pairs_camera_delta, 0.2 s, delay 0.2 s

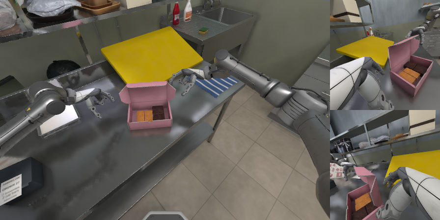R 63 -111 732, -63 75 21, -68 -66 33, 69, tips 12 8 134, 26 93 136, 7 93 136, -10 44 71. L -272 -9 677, 45 63 63, -31 77 -55, 55, tips 11 -2 134, 17 -100 135, 7 -47 80, -10 -44 71. Base. Head 0 49. Camera 1478, 0 -66 -75

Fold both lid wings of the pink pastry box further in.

R: position x=-10 y=-8 z=+3 rotation rx=-5.1 ry=+1.7 rz=+1.8 grip=+1 thumb thumb_x=+0 thumb_y=+0 thumb_z=+0 index index_x=+0 index_y=+1 index_z=+1 middle middle_x=+0 middle_y=+0 middle_z=+0 ring ring_x=+0 ring_y=+0 ring_z=+0 | L: position x=+24 y=-51 z=+23 rotation rx=-4.8 ry=+15.3 rz=-3.5 grip=-1 thumb thumb_x=+0 thumb_y=+1 thumb_z=+0 index index_x=+0 index_y=+1 index_z=+0 middle middle_x=+0 middle_y=+0 middle_z=+0 ring ring_x=+0 ring_y=+0 ring_z=+0 | base forward=+0 left=+0 turn_left=+0.0 | head pan=+0.2 tilt=+0.0
